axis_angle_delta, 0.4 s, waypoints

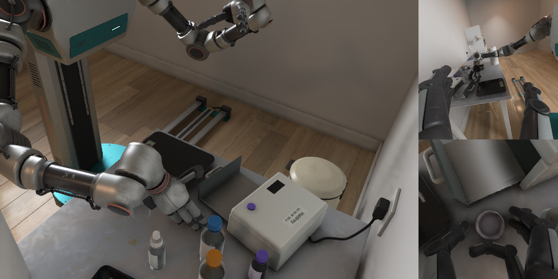R 685 -308 768, 30 41 -86, 82 -57 2, 69, tips 0 -44 145, 23 45 147, 0 43 146, -23 -23 109. L 478 165 1041, 3 -100 -7, -95 -1 -31, 126, tips 0 76 145, 23 -74 147, 0 -74 147, -23 -74 147. Camera 985 -806 1495, -36 68 -64, 86 51 6

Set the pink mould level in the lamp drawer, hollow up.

right position: 0.0 0.0 0.1; rotation: -0.87 -0.49 -0.09 0.3; gripper: 6.4; thumb: 0.0 0.6 0.0; index: 0.0 0.0 0.0; middle: 0.0 -0.4 0.0; ring: 0.0 0.0 -0.2
left position: 0.0 0.0 0.0
